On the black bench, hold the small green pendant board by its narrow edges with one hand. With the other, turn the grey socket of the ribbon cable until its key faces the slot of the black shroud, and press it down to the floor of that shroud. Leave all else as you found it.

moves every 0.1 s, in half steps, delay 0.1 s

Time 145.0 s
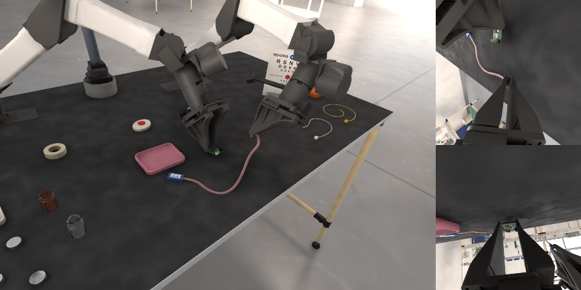C536 R503603384545574451573501568024 L529589388462578451565561546008

R487522498497512505500 L494480495518448534500
L495464493516448531500
R495518502 L497456489514448530500
R496516503 L497456489514448530500
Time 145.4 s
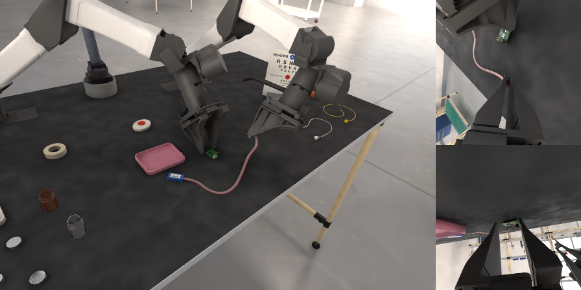C536 R502604384543574449576501565035 L528590388461578452545562564008

R499506502499498502500 L497456489516448531500
R501494498500494500500 L497458489516448531500
R505478494499488497500 L497462489515448532500
R509466491498484495500 L492466489517448533500
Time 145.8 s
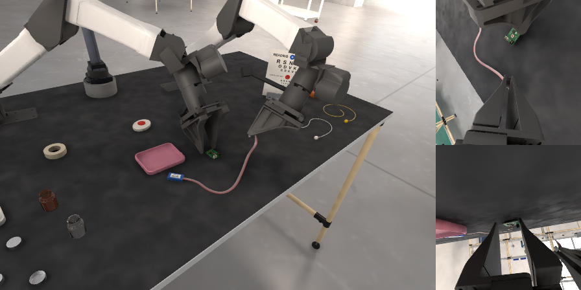C536 R502604383543574449576502565035 L527588387461578452523559577008

R514464491499484493500 L483468485517450533500
R513470493499484493500 L475466478517452533500
R508498493501488498500 L472468476518452531500
R501526494501492503500 L468468475518452531500
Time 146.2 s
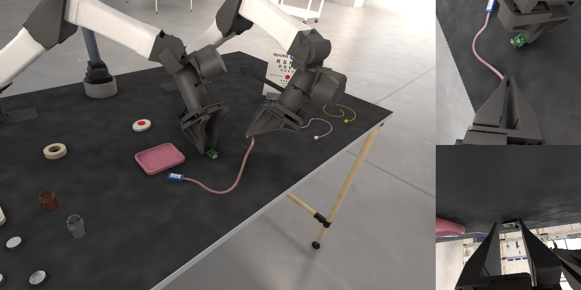C536 R502604383545574451572503570035 L525589387460578453498551586008

R499532493 L467470476516450531500
L463470476516450531500
R497532492 L464472477516450531500
L467472476516450531500
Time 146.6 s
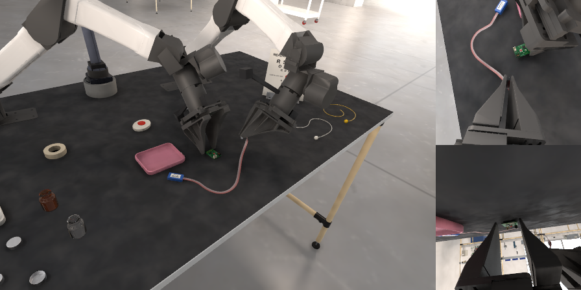C536 R502604383546574451570504571035 L520589386458578454473538588008

L471474478516450531500
L470476480516450531500
L469478482516450531500
L471478483516452531500
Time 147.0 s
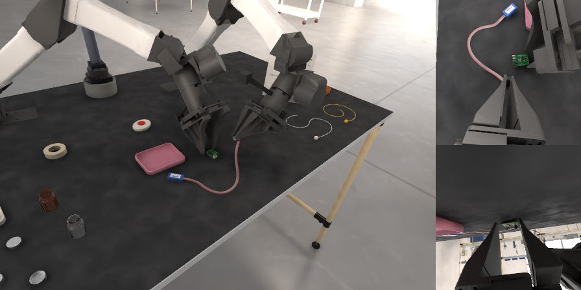C536 R502604383546574451570504571035 L516590385458578454451523584008

L477476484511458526500
L484474483507466522500
L489474486502476514500
hold
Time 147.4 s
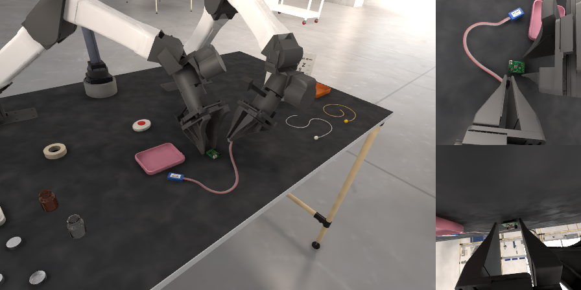C536 R502604383546574451570504571035 L513591385458578454436511576008

hold
hold
hold
hold
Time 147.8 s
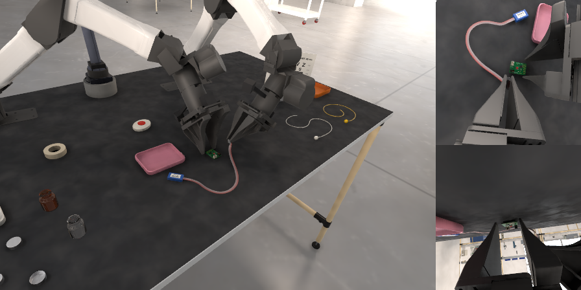C536 R502604383546574451570504571035 L514591384458578453433509574008

R502524492504498502500 L490472493
R506520492504496500500
R509518491505496498500 L488478494495498497500
R510516489 L484486496496498494500
R511516488508496497500 L476494494497498492500
R511514488506498496500 L468500493498496490500
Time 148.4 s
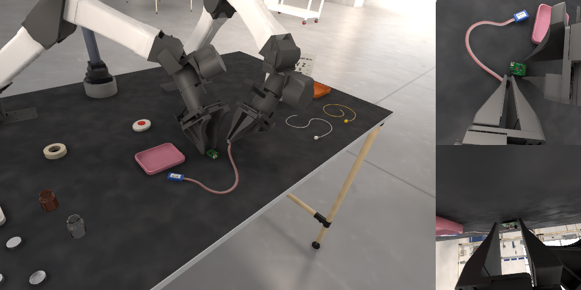C536 R503604383546574452569504572035 L512591384458578453433509574008

R512506490504500497500 L471500490
R514496491499504497500 L479498489
R513494493497506496500 L490492488
hold
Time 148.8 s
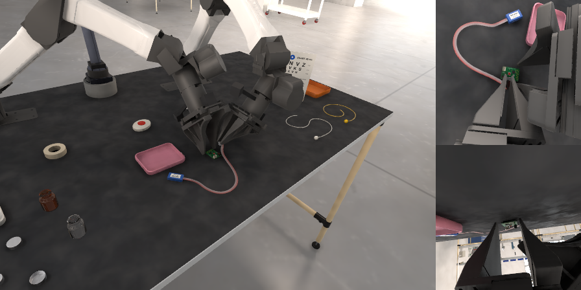C536 R504603382547574452569502572035 L508593383459579453433509574008

L502486492496496491500
L500486496
hold
hold
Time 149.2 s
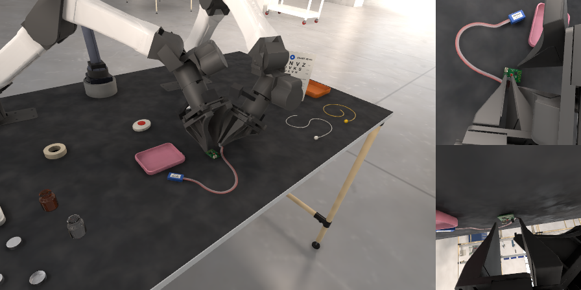C536 R504602382548573452569502572035 L508593383460579453433510573008

R497522492498506504500
R496530491497508505500
R497536489
R494540490 L499484497498498495500
R493540492498508508500
R495540493
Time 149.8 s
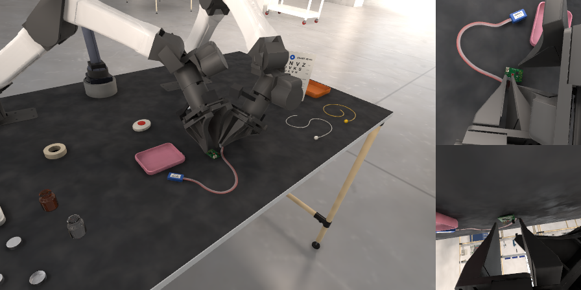C536 R504603382547573451571502571035 L508594383462579453432511573008

R494538495
hold
L491480500
hold
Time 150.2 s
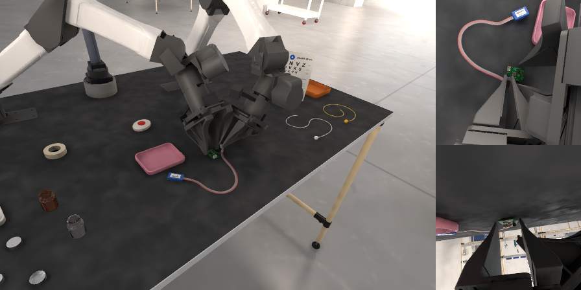C536 R504604382546573450571503570035 L509594383463580453432511573008

R494532495499504506487
hold
hold
R493530496499504506495
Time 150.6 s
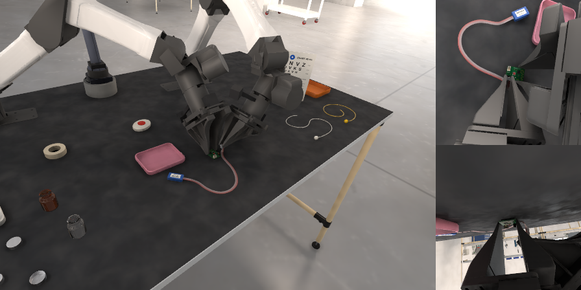C536 R504604382546573450572503570024 L509594383463580453432511573008

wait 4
L487494500496504503500
L485508499497506505500
L486516493497508505500
L488522485495510506500
L486522484
L486522484495510506500
hold
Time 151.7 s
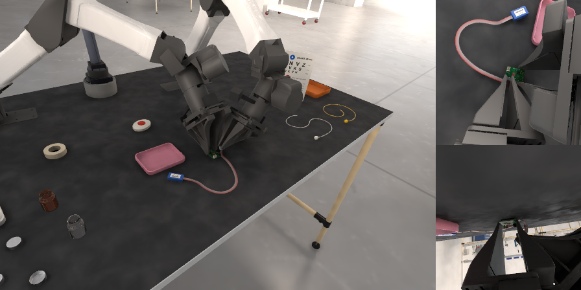C536 R504604382546573450572503570024 L508597382460579454433509574008

L492502485
hold
hold
hold
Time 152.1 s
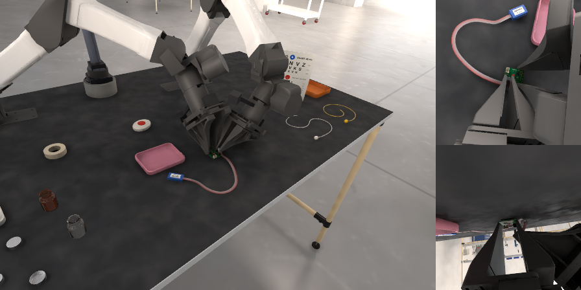C536 R504604382546573450572503570024 L507597382460579454434510574008

L496502487495506502500
hold
hold
hold
L489512499498506504500
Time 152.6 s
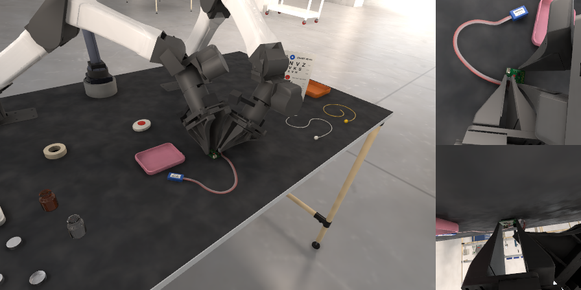C536 R504604382546573450572503570024 L508597382460579454434510575008

L486520506500504504500
L485524508
L484524510
L484522510
hold
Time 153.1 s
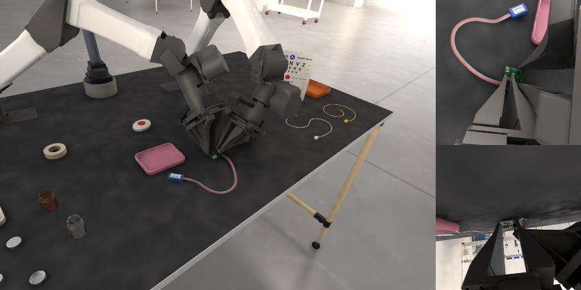C536 R504604381546573450572503570024 L507598382459579454434510575008

hold
hold
L488520505503504504500
L489524503
hold
L489526503
hold
L490528506
L492540512508504502500
L493554519513504500500
L495568527521502499500
L497578532524502497500
L496580534527500496500
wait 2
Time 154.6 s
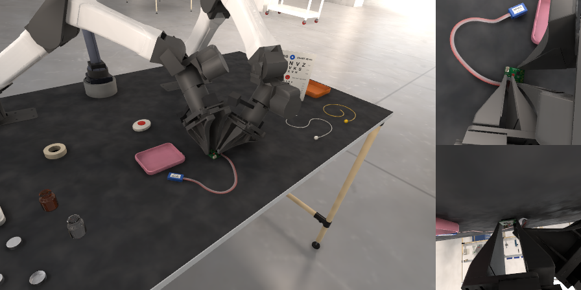C536 R504604381546573449572503570024 L508599383459579454434510575008

L502570528522500496500
L508564520519500494500
L513556514517498493500
L519550507513498493500
L522542500511496492500
L527540496509496491500
R495530497 L530558502514494487500
L532576512520494483500
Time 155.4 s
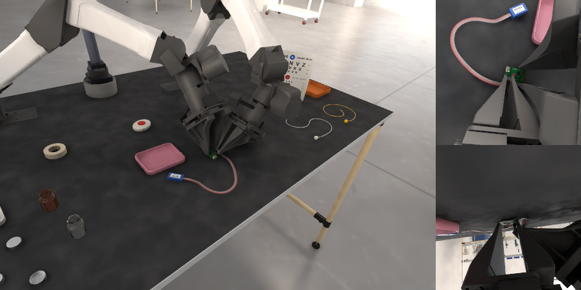C536 R504604381546573449572503570024 L508599382459579454434509574008

L533580515523494482500
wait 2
L524572519522494484500
L516566522522496487500
L509560527
L502560535526496489500
L503580547533496488500
L504602558540494487500
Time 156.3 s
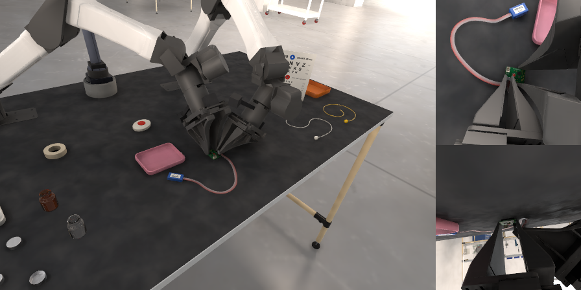C536 R504604381546573449572503569024 L508600382459579455434509575008

L507606562543494486500
L507604562
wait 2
L509616570548494484500
L511630580554494483500
L513644590559494481500
L514658599565494479500
L514670608570494477500
L516684618575494476500
L517698628583494475500
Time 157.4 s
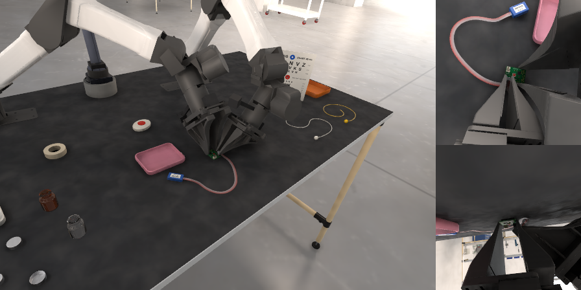C536 R504604381546573449572503569024 L508602383459580456434508574008

L517708637586496472500
L517710637586496472500
hold
L517706637586496472500
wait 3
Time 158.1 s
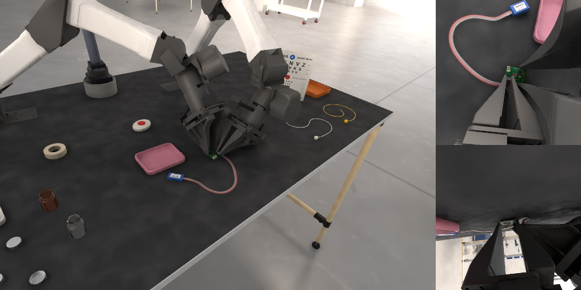C536 R504604381546573449572503569024 L508602383459580456434508575008

L517662603571496476500
L516626574556494479500
L512588547542496483500
L510548523526496489500
L507506504513496493500
L504470488500498496500
L503464486496498498500
L503466486
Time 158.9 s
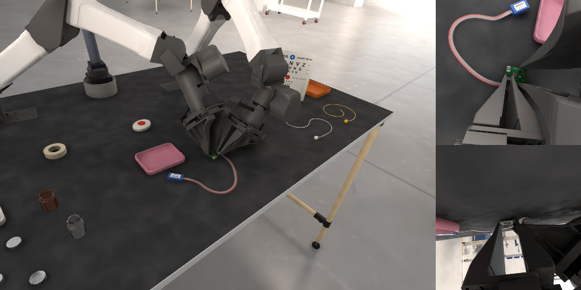C536 R504604381546573449572503569024 L508600382460580456434508575008

L503462486496498500500
L499458484493498501500
L498450481490500502500
L497446480487500503500
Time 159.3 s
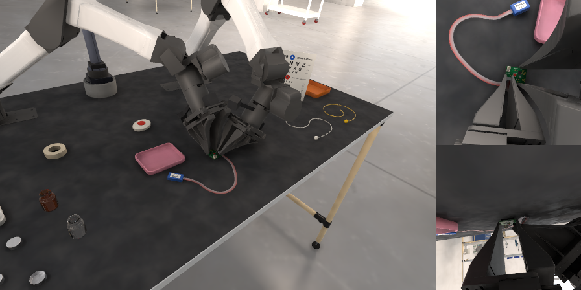C536 R505604381546573449572503569024 L508599382460580455434508575008

L497444480
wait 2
L496478494495500502500
L496502503499500502506
L497508505502500501500
hold
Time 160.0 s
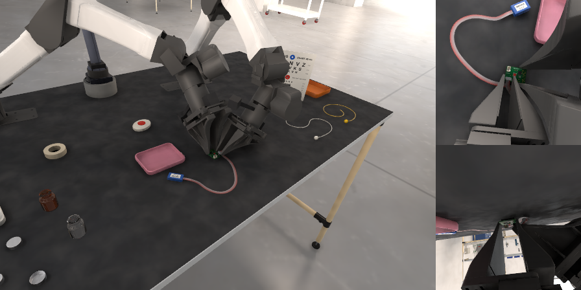C536 R504604381546573449572504569024 L508599382460580455434509575014

hold
L495502504500500500500
L504478500495500497500
L513452496492500494500
L519434498490500493500
L525416504488502492500
L538394513
L554378526
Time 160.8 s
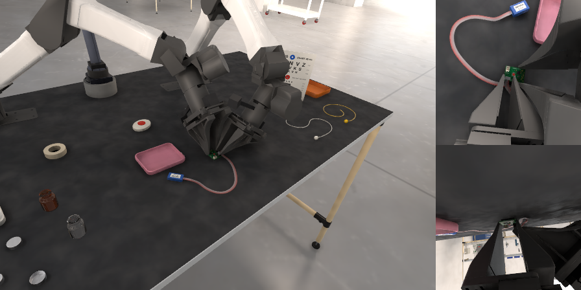C536 R505604381546573449572504569024 L509597382460580455434509575014

L560370540
L556372553
L541388557
L521406551
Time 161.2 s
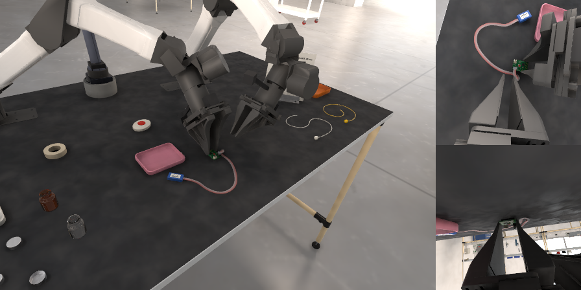C536 R504604381546573449572504569024 L519583386465580452433515573014

L503430538
L492450525
hold
hold
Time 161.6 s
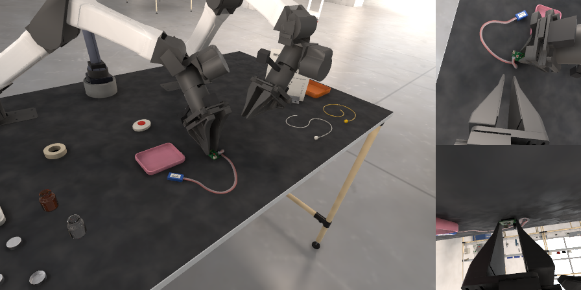C536 R505604381546573449572504569024 L522577391463581454434512574014

R499504497502494501500
R505482496503486499500
R505474494504474497500
R507470495505460498500
